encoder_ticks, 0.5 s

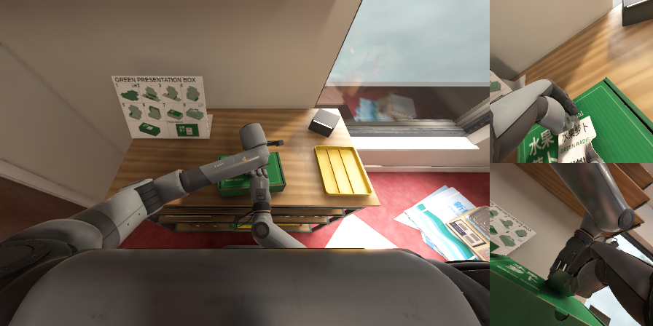R joints -15 26 -55 118 81 54 -80, 430 -36 920, 87 4 -49, 49 -1 87, 1, tips 16 38 123, 24 54 125, 6 56 123, -13 52 121. L joints 36 19 -61 97 18 -86 78, 510 -48 898, -21 -10 -97, -97 -10 22, 3, tips 17 -37 124, 24 -56 125, 6 -56 125, -13 -57 121. Torso joints 749. Base. Head 0 58. Camera 117 0 1490, 53 0 -85, 0 -100 0
1873,2341,1422,3386,2971,2660,1138,1,16,38,123,24,54,125,6,56,123,-13,52,121,2461,2263,1355,3154,2255,1069,2934,3,17,-37,124,24,-56,125,6,-56,125,-13,-57,121,749,0,0,2048,2048,2709

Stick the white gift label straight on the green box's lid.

1872,2342,1423,3387,2971,2659,1137,35,18,17,122,25,70,125,6,69,124,-14,70,121,2459,2264,1355,3151,2257,1072,2932,8,17,-36,124,25,-62,126,6,-61,127,-14,-57,121,749,0,0,2048,2049,2709
